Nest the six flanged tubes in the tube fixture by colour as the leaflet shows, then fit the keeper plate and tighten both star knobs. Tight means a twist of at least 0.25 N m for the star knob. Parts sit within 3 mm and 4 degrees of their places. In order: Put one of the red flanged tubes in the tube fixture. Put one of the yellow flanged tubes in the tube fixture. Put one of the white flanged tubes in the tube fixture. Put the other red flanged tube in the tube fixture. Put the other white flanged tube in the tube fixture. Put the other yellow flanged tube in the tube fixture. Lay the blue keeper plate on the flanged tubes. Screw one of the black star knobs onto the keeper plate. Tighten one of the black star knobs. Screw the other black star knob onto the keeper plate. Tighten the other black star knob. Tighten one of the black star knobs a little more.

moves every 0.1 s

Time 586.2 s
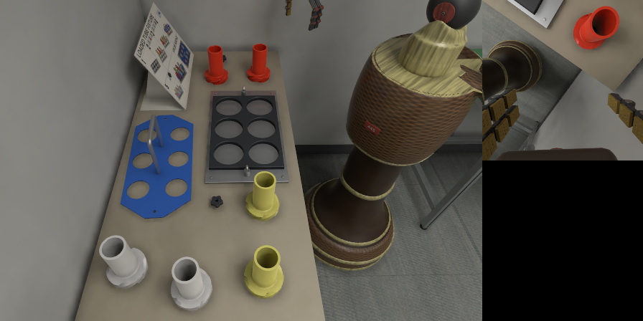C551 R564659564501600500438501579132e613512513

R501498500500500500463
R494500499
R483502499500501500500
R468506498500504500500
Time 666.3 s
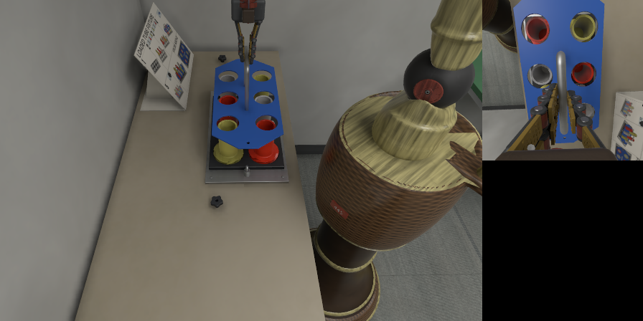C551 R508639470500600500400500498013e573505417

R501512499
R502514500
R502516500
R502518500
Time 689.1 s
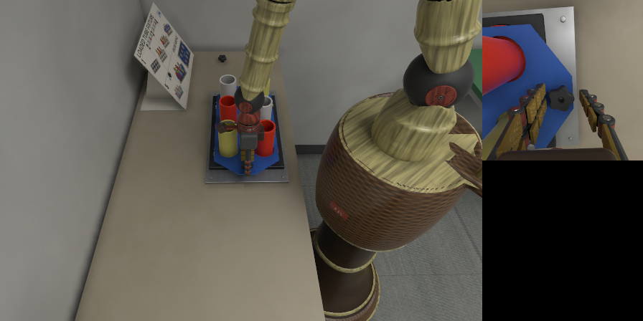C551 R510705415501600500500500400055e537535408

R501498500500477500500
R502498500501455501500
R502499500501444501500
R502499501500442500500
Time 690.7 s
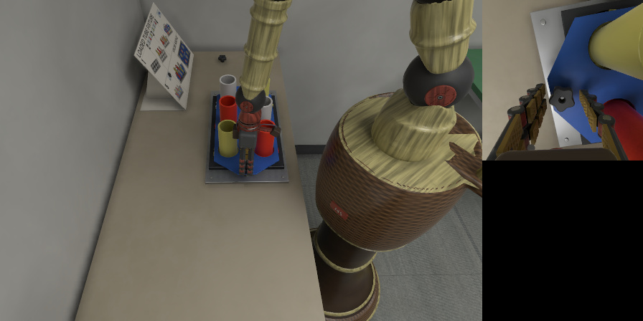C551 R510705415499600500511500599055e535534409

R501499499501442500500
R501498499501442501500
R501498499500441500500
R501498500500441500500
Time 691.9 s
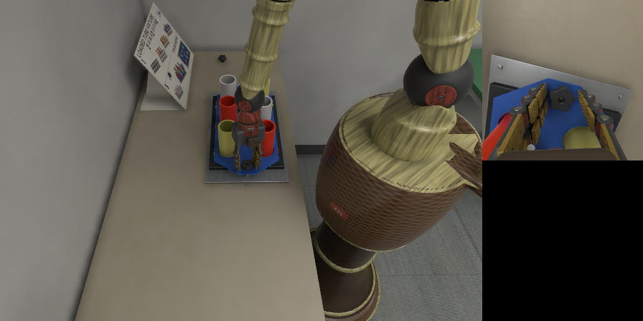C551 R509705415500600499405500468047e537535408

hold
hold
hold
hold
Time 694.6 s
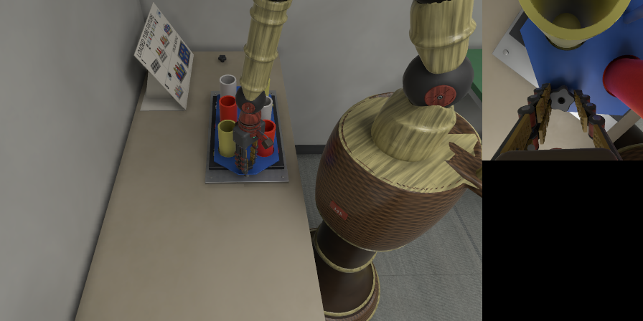C551 R510705416500600501573499569037e535534409

R503498498500554501500
R503498498500554501500
R502498498500555501500
R502498498499555501500
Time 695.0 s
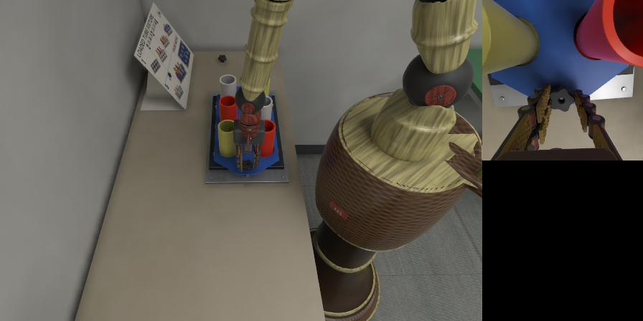C551 R510706415501600501599499488037e536535408

R502498498500554501500
R502498498500554501500
R501498499500554500500
R501498499500554501500
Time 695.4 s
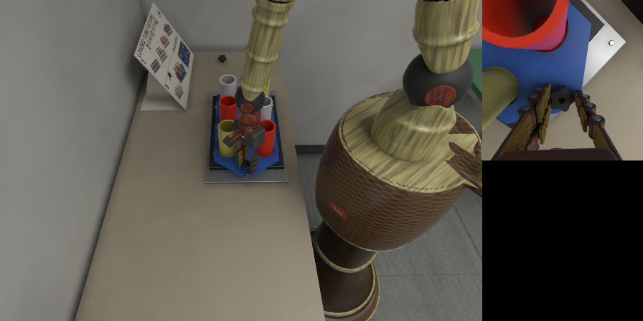C551 R510706415501600501570500429037e537535408

R501498499500554501500
R501498499500551500518
R501498499500534500500
hold
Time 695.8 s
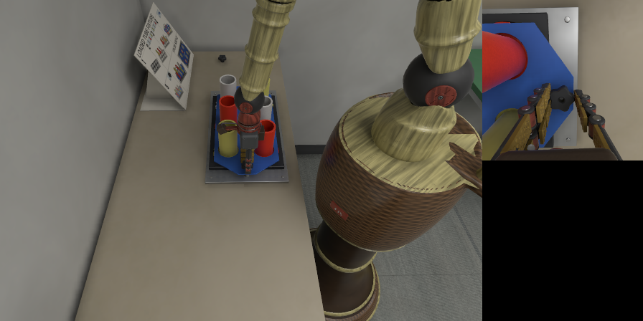C551 R510706415501600500505500400037e537535407

R501498500500503500500
hold
R501498500
R502498500500496501500
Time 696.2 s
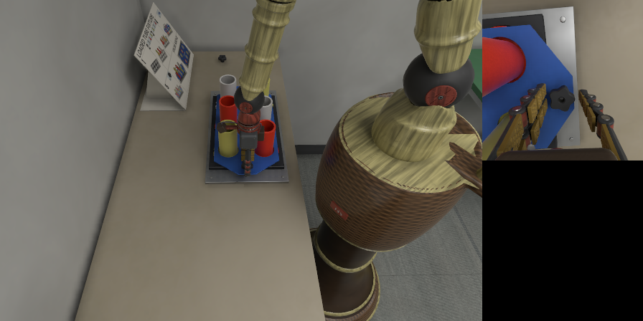C551 R510705415501600500499500400055e537535407

R502498500500476501500
R502499500500455500500
R501499500500444500500
R501499500500442500500
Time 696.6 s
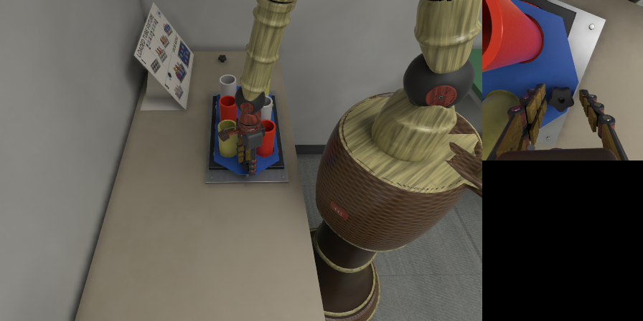C551 R510706415501600500549500413055e537535408

R502498501501441500500
R502498501501441500500
R501498501500441500500
R501498501500442500500
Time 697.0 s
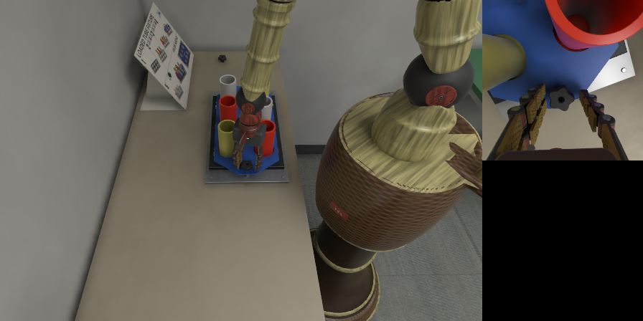C551 R510705415500600501598500478055e537535408

R501499501500442500500
R501499500500441500500
R501498500501441500500
R500498500501442500500
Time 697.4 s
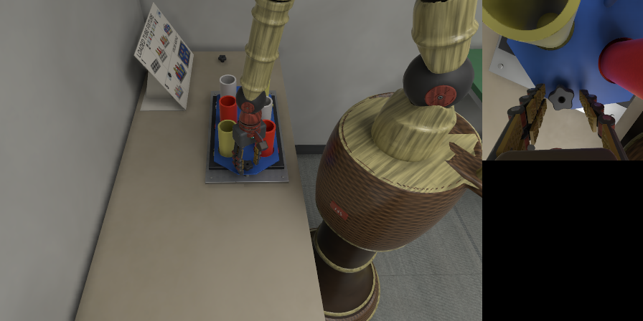C551 R510705415500600501581500558055e536535408

R501499500500442500500
R500499500500441500500
R501498500500441500500
R501498500500441500500
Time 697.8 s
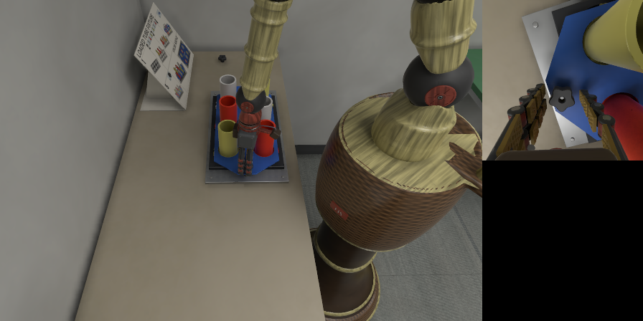C551 R510706415499600500522500598055e535534409

R501498500500442500500
R501498499501442500500
R501498499501441501500
R500499499500441501500
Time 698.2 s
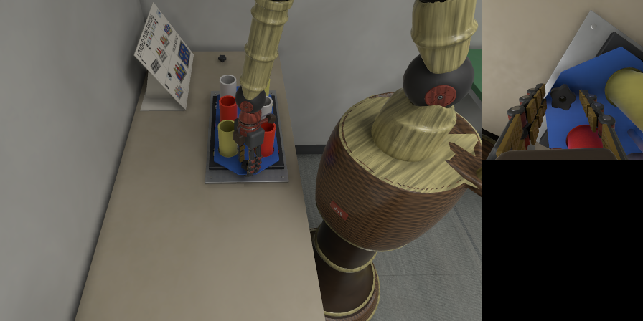C551 R510705415499600500434500575055e536535409

R500499499500441500500
R501498499501441500500
R502498499501441500500
R502498499500446500475
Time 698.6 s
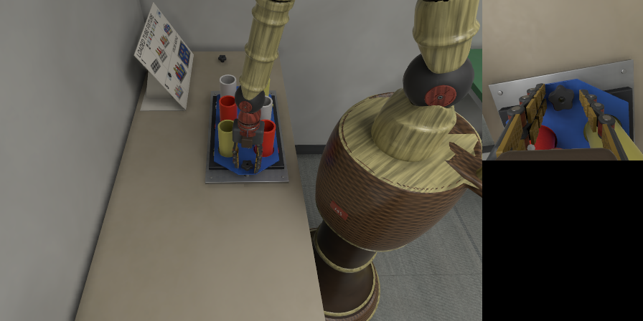C551 R509705415500600499401500511055e537535408

R502499499500465500500
R501499500500485500500
hold
R502498500
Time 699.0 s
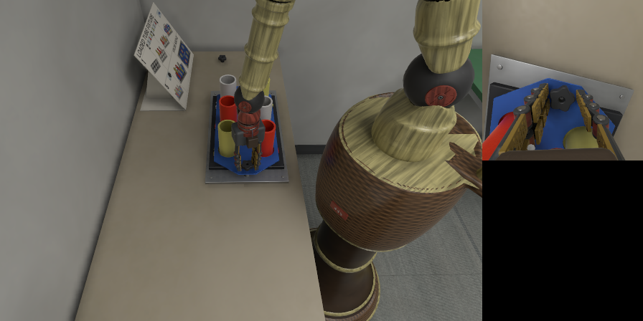C551 R509706415501600499405500469040e537535408

hold
hold
hold
hold
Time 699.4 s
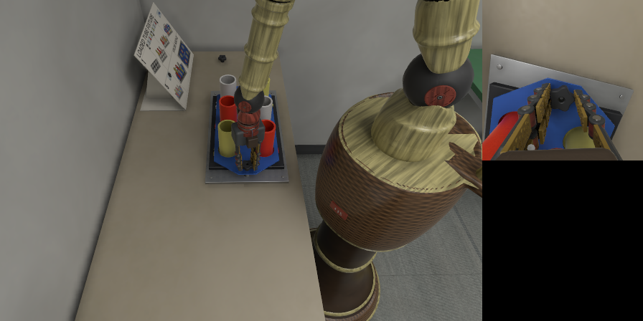C551 R509706415500600499405500469037e537535408

R502498500500523500490
R502498500500546500500
R502498500500558500500
R502498501500559500500
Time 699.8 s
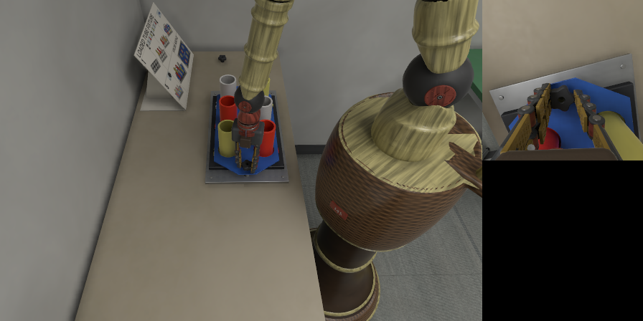C551 R509706415500600499404500529037e536535408

R502498500500559501500
R503498500500559501500
R503498500500560501500
R503498500500560501500e495500502
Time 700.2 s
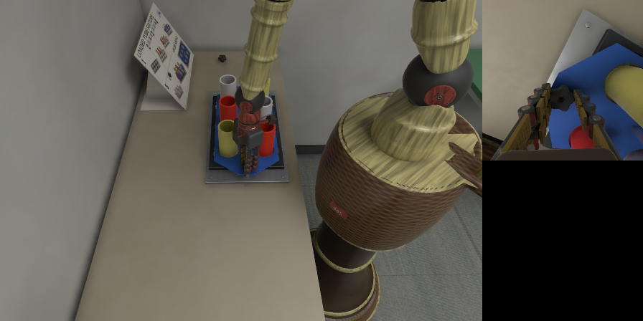C551 R509706415500600500448500586036e536535408

R503498500500559501500
R503498500500559501500
R503498500500559501500
R503498499500559501500
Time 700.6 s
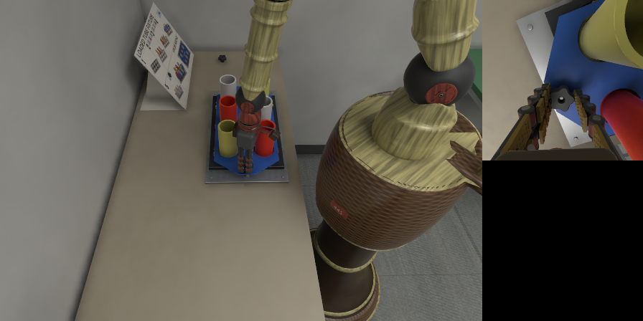C551 R510706416500600501529500596036e535535409

R503498499499559501500
R503498499499559501500
R503498499499559501500
R502498499499559501500
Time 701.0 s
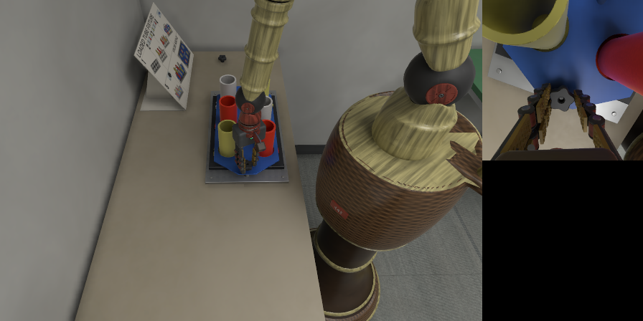C551 R510706416500600501594499533036e536535408

R502498499500559501500
R502498499500559501500
R502498499500559501500
R502498499500558501500
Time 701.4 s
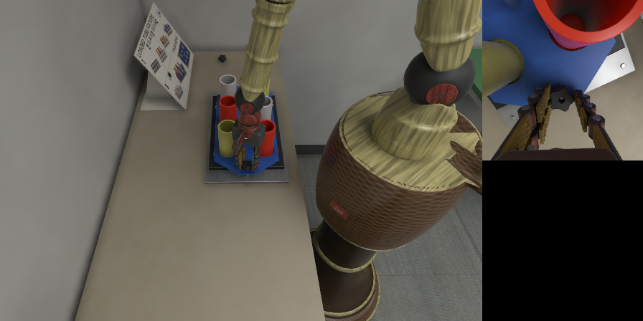C551 R510706415501600501588499452036e537535408

R502498499500558501500
R501498499500558501500
R501498499500558501500
R501498499500555501518
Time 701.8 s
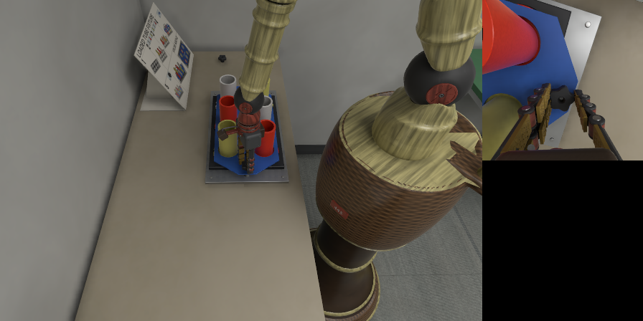C551 R510706415502600500524500403036e538536407

R501498499500536501500
R502498500500515501500
R502498500
hold
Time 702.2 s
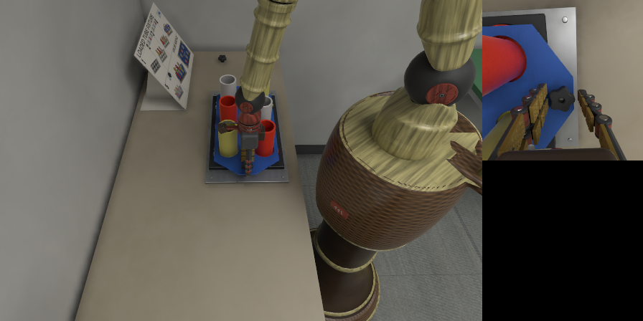C551 R510706415501600500501500400053e538536408

hold
R501499500500496500500
R501498500500477500500
R502498500501455500500
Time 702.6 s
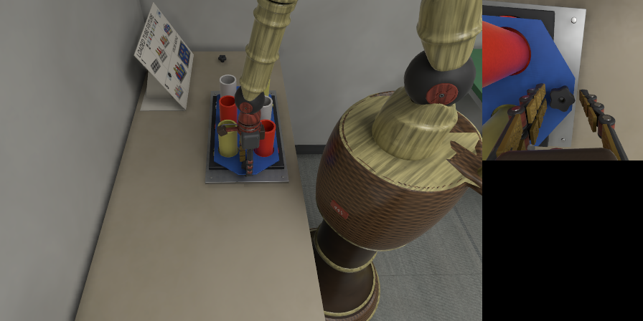C551 R510706415501600500523500403055e538536407

R502498500501443500500
R502499500500441500500
R501498501500442500500
R501498501500442500500
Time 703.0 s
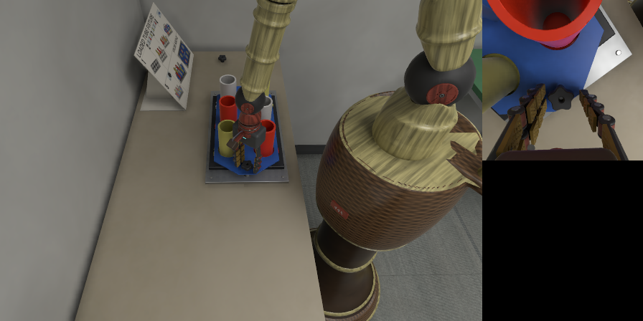C551 R510706415501600501587500451055e537536407

R501498501500441500500
R502499501500441500500
R501499501500442500500
R501498500501442500500
